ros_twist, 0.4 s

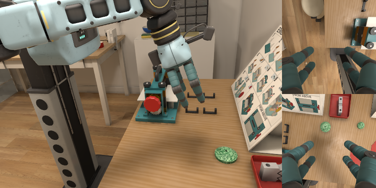R 527 -304 1022, 34 4 -94, 13 -99 0, 61, tips 19 -39 131, 19 39 131, -19 38 131, -19 -39 131. L 374 237 1041, 0 0 -100, -1 -100 0, 61, tips 19 38 131, 19 -39 131, -19 -39 131, -19 39 131. Base. Camera 546 -757 1257, -26 85 -46, 96 24 -10

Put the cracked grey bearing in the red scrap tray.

finished: true
